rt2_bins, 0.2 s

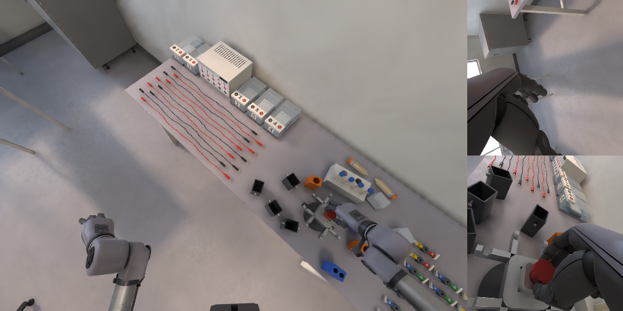R 239 -409 135, -1 -1 -100, 93 36 -2, 28, tips 15 34 124, 23 79 125, 5 75 125, -11 40 64, -27 38 58. L 189 449 262, -34 69 -63, -94 -21 27, 96, tips 15 12 123, 26 -105 124, 5 -106 125, -16 -106 122, -40 -102 103. Base. Camera 216 -2 916, 36 -1 -93, -3 -100 0

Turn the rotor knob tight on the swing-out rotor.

0 128 128 128 128 128 109 223 129 136 124 128 123 127 128 124 126 128 128 127 128 128 127 128 128 128 128 128 128 0 128 128 128 128 128 128 128 128 128 128 128 128 128 128 128 128 128 128
